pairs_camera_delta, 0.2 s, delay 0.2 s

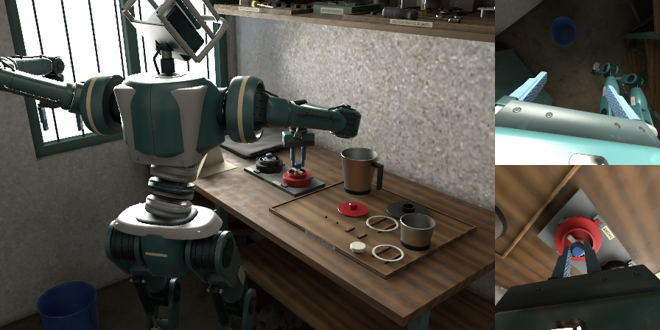R 186 -6 1828, 2 93 37, -99 6 -9, 24. L -629 -130 1683, 2 93 37, 100 0 -8, 110. Base. Camera 779, -3 -93 -38

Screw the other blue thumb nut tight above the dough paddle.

R: position x=-1 y=-2 z=+5 rotation rx=+0.0 ry=-1.7 rz=-1.1 grip=-24 | L: position x=+0 y=+0 z=+0 | base forward=+0 left=+0 turn_left=+0.0
